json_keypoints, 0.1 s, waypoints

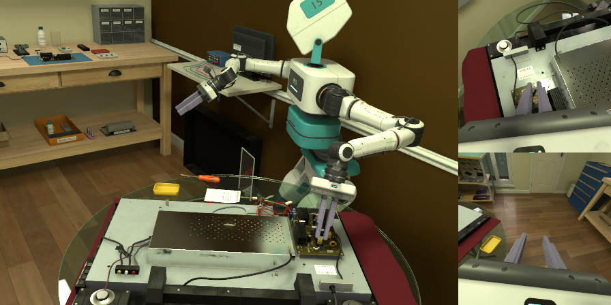R 638 -37 268, 81 12 -58, 14 -99 -1, 44. L 239 721 140, 23 40 -89, 94 -33 10, 13. Base. Camera 719 1734 888, -16 -90 -42, -99 14 6
{"right": {"points": [540.7, -51.7, 336.9, 633.1, -5.9, 267.9, 642.2, -68.8, 267.5]}, "left": {"points": [211.4, 673.4, 246.8, 254.5, 715.8, 141.8, 223.8, 726.7, 138.7]}, "base": [0.0, 0.0, 0.000]}

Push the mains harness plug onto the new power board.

{"right": {"points": [540.5, -51.9, 336.9, 633.0, -6.0, 267.9, 642.1, -68.9, 267.5]}, "left": {"points": [213.1, 659.5, 242.9, 264.0, 708.1, 145.0, 243.4, 718.5, 142.2]}}
